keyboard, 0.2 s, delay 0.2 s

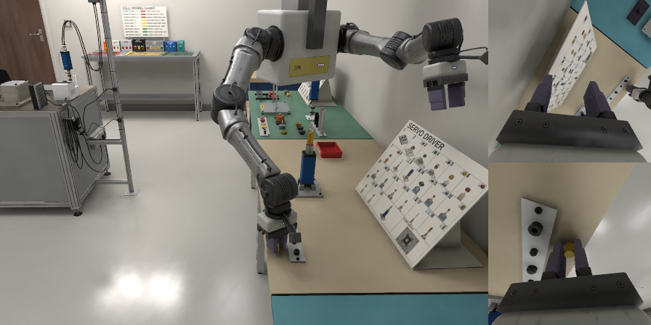R 91 613 778, 0 100 0, -86 0 -51, 17. L 524 245 882, 16 93 -32, -92 2 -40, 55. Base. Camera 633, 0 42 91, 100 0 0

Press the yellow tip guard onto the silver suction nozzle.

R> r5 w1 x17
